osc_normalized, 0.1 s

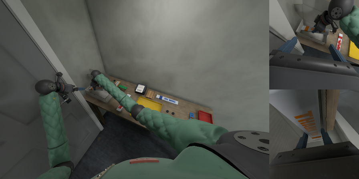R 891 230 130, 22 28 -94, -78 62 0, 45. L 735 319 309, 63 -34 -69, -48 -88 0, 110. Base. Head -13 46. Camera 143 -13 815, 67 -16 -73, -22 -97 1

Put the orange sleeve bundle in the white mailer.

[0.004, -0.005, -0.097, 0.000, 0.000, 0.000, 0.25, 0.000, 0.000, 0.000, 0.000, 0.000, 0.000, -1.00, 0.000, 0.000, 0.000, 0.000, 0.000]
